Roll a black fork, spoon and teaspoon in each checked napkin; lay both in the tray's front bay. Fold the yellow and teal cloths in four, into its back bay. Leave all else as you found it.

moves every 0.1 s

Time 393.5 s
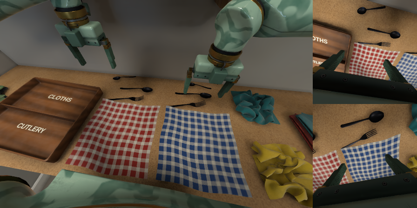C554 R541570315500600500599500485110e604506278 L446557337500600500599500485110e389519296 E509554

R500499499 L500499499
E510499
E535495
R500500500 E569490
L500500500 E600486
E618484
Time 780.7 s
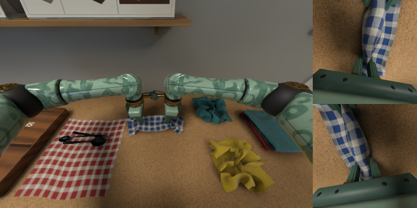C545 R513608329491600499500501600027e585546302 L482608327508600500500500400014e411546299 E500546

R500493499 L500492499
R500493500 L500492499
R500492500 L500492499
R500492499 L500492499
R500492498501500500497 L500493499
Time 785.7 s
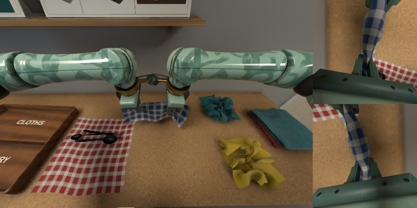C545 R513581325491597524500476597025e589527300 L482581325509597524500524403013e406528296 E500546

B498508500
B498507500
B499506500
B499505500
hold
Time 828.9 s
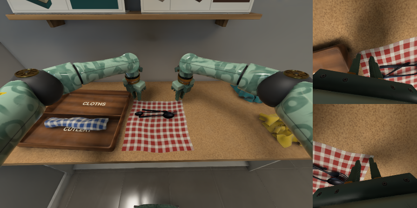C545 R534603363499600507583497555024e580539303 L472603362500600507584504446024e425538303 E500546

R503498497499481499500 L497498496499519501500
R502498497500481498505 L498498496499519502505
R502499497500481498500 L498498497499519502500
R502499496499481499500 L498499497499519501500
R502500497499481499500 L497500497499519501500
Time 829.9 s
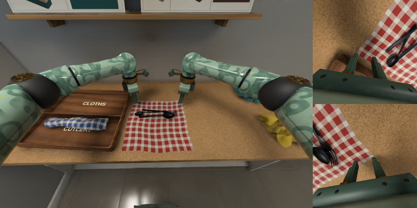C545 R536602361499600503532498595038e582542303 L469603360501600504534503406038e422541303 E500546

R500502498500483500500 L499502497499517501500
R501502497499484500500 L499502497499516501500
R501503498499484499500 L499503498498515501500
R500503498499485499500 L499503498498514500500
R500504499499488499500 L500504498499511500500
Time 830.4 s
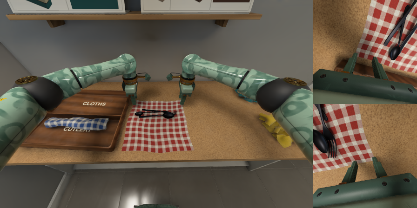C545 R536604360499600500499499600042e582543303 L469604359500600500503500400042e423543303 E500546

R501505499500492500503 L500506499500508500503
R500509499500496500500 L500510499
R500512499 L500512499
R500508499
L500502499
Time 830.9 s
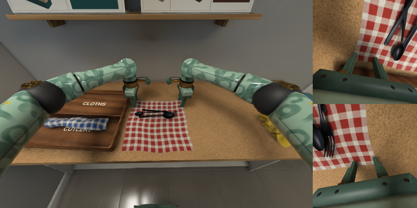C545 R537609360500600500491500600045e581546303 L469609358500600500496500400045e423546302 E500546

hold
hold
hold
R500501500 L500500500
R500502499 L500502500
R500503499 L500503499
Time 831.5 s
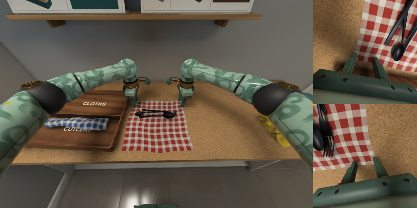C545 R537609360500600500491500600045e581547303 L469609359501600500496500400045e423546302 E500546

R500503499 L500503499
R500504500500500500497 L500502500
R500504500500500500496 L500503500500500500497
R500503500501500500495 L500503500500500500494
R500503500 L500503500
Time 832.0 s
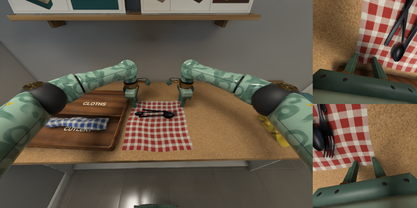C545 R537610360500600500491500600038e581547303 L469610359501600500496500400039e424547303 E500546

hold
R500504500
R500504500500500500495 L500503500500500500494
R500503500
hold
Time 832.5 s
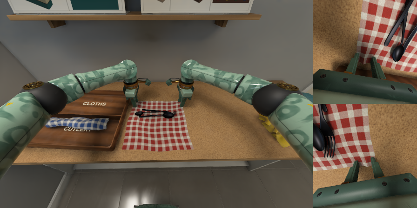C545 R537610359500600500491500600033e581547303 L469610359500600500496500400034e424547303 E500546

L499503500
R500503501501500500495 L499503500501500500494
R500503500
L500503500
hold
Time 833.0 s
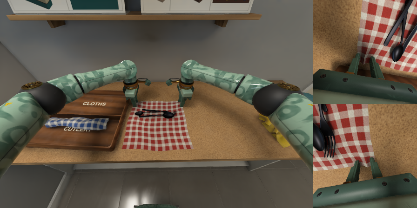C545 R537610359500600500491500600028e582547303 L469610358501600500496500400028e423547303 E500546

R500504500500500501494 L500503500500500500495
hold
L499503500
hold
R500503500500500500496 L500503500500500500495
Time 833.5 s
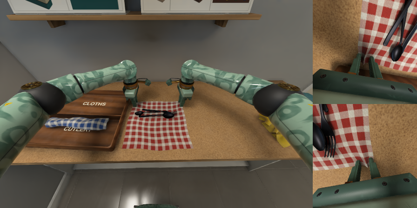C545 R536610359499600500491500600019e582547303 L469610358501600500496500400018e423547303 E500546

hold
L500503500
hold
R500504500501500500494 L499503500500500500495
hold
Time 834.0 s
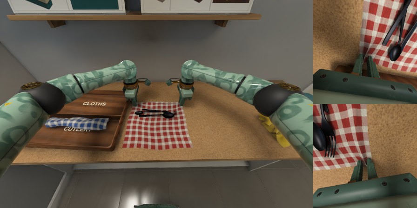C545 R537610359499600500491500600013e582547303 L469610358501600500496500400014e423547303 E500546

R500503500 L500503500
hold
R500504500500500500496 L499503500500501501496
L499503499
R500503500
hold
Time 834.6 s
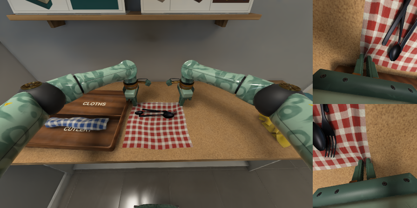C545 R536610359499600500491500600009e582547303 L469610358500600500495500400009e423547303 E500546

R500504500500500500497 L499504500500500500497
R500504499 L499504499
R500503499500500500504 L500503499
hold
R500504499500501500497 L499503499500500500497
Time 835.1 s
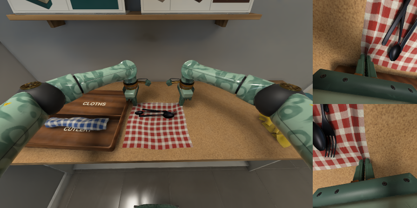C545 R537610359499600500490500600005e583547302 L469610357500600500495500400004e422547302 E500546

hold
R500504498
hold
hold
R500503499499500500504 L500503498500500500504
hold
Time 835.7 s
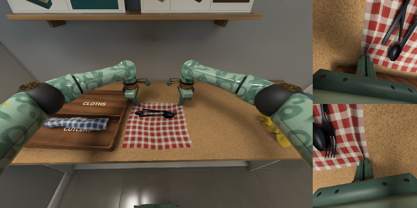C545 R537610358499600500491500600002e583547302 L469610357501600501495501400002e422547302 E500546

hold
R500504498
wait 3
R500500497 L499499498499499501500
R500496496499501500500 L499495497
R501492496 L500491497
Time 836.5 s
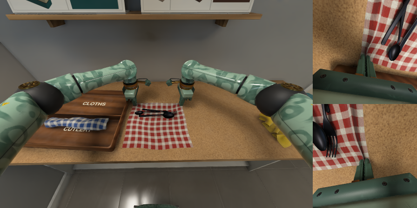C545 R537609357499600500492500600002e583547302 L469609357500600500496500400002e422546302 E500546

R501490495500502499500 L500489496500499500500
R501490493 L500489495500498500500
R500490493501502500500 L500490494
R500490492501503500500 L500490492501498501500
R501490490501503500500 L500490490
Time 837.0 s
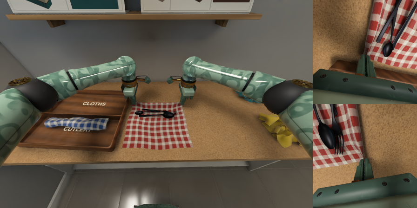C545 R537604355500600501495499600002e587543301 L469604354499600501499501400002e419543302 E500546

R501490489501503500500 L500490489502498500500
R500490489502503500500 L500491489
R500490489502502500500 L500491488502499500500
R500490488502500500500 L500490489502499500500
R501489489502500500500 L500489489502500500500
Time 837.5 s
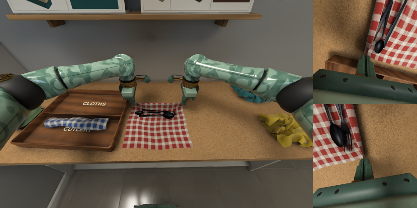C545 R537599349500600505499495600002e592540299 L469599349499600505501505400002e414539300 E500546

R501489489502500500500 L500490489502500500500
R501492489502500500500 L500492488502500500500
R501494488502500500500 L500494488502500500500
R501496489502500500500 L500496489502500500500
R500498489502500500500 L500498489502500500500
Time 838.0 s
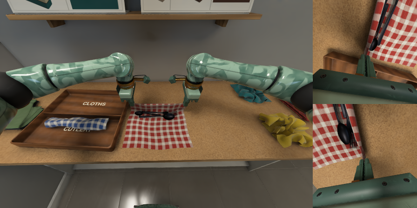C545 R537595344500600509499491600002e597538297 L469595343499600509501509400002e409537298 E500546

R500500489502500500500 L499500489502500500500
R500501489503500500500 L499501489503500500500
R500502489 L500502489
R500503490502500500500 L500502490502500500500
R501502494 L500502494
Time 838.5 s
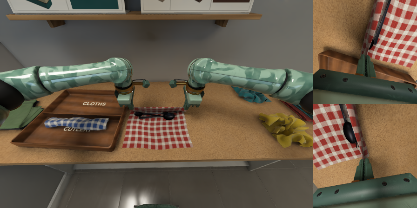C545 R537596338500599513499487599002e601538295 L469596338500599513501513401002e405537297 E500546

hold
hold
hold
R500501496501500500500 L500501496502500500500
R499503492503500500500 L500504492503500500500
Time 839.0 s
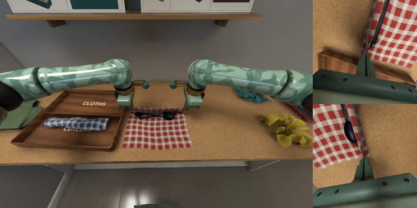C545 R537596337499599514499486599002e601538295 L469596337500599514501514401002e405537296 E500546

R499506489504500499500 L499506489504500501500
R500507489504501499500 L499507489504500501500
R500508491504501500500 L500509491505500500500
R500509491505500500500 L500510492505500500500
R500511492505500500500 L500510493505500500500
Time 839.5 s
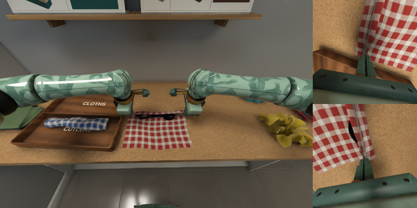C545 R537600332500598522499478598002e604540293 L469601332499598522501522402002e402540295 E500546

R500511493504500500500 L500511493504500500500
R500511495503500500500 L500511494503500500500
R500510496503500500500 L500510496503500500500
R500506498 L500506498
hold
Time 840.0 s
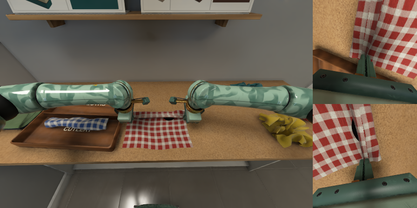C545 R537606330500596527499473596002e605544292 L469606330499596527501527404002e401543294 E500546

hold
hold
R500499499500500500512 L500499500500500500512
hold
hold
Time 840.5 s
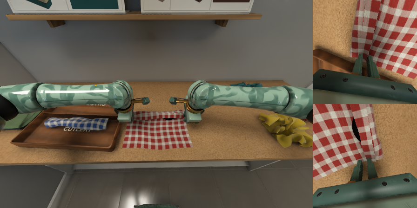C545 R537606330500596527499473596014e605544292 L469606330499596527501527404014e401543294 E500546

L500500499
hold
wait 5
R500502493498500500500 L499501493498500500500
R500503487496499500504 L499501486496500500504
R500501485495499500500 L500499484495500499500
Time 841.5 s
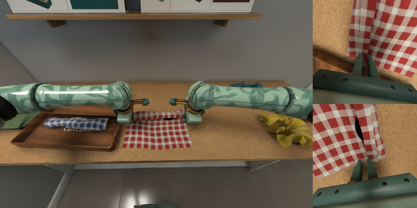C545 R537607328500597525499475597018e606544292 L469606327499597525501525403016e400543294 E500546

R500496487494500500506 L500496487494500499508
R500491489493500500500 L500491489493500500500
R499487491493500500500 L499487491493500500500
R499490494 L500490494
L500496497498500500500
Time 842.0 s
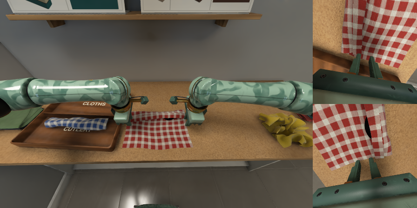C545 R537603323500599515499485599024e606540292 L469602322500599515501515401024e400539293 E500546

hold
hold
hold
hold
R500491492497500500506 L500492492498500500507
R499484483495500500514 L500485484496500500514
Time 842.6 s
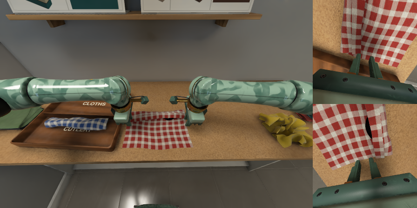C545 R537601321500599513499487599026e606539292 L469601321500599513501513401030e400539293 E500546

R499483476494500500500 L499484477494501500500
R499488473493500500503 L499489474493500501504
R498495472494500500500 L499495472494500501500
R498500471495500500503 L499499471495500500500
R498504472496500500500 L499503472496500500500
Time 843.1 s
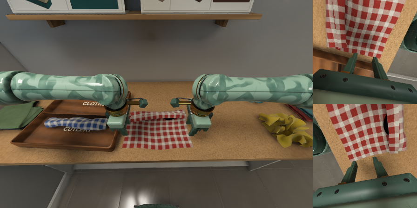C545 R536597310500600504499496600044e607535291 L469597309500600504500504400042e398534292 E500546

R498505475496500500500 L499506475497500500500
R499504484 L500505484498500500500
L500502494499500500503
hold
hold
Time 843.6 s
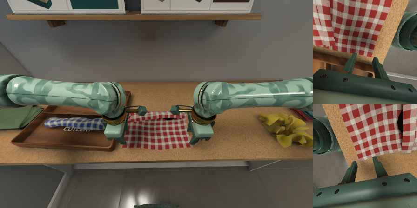C545 R536598301500600500499500600044e607535291 L468599301500600500501500400045e397534292 E500546

hold
L500499499
hold
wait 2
R500506501 L500506501
R500513502 L500512502
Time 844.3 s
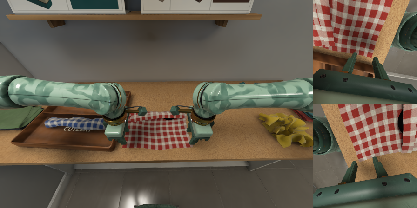C545 R536600302500600500499500600044e607536291 L469600301500600500501500400045e397535292 E500546

R499516502 L499516501
R499516501501500500500 L499516500
R500516500 L499516500
R500514500 L500515500
R500509500 L501509500
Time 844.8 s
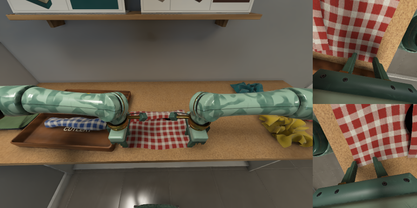C545 R536608302500600500499500600044e607542291 L468608301500600500501500400045e397541292 E500546

hold
L500499499
hold
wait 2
R500500499 L500500500
R500502499 L500501500
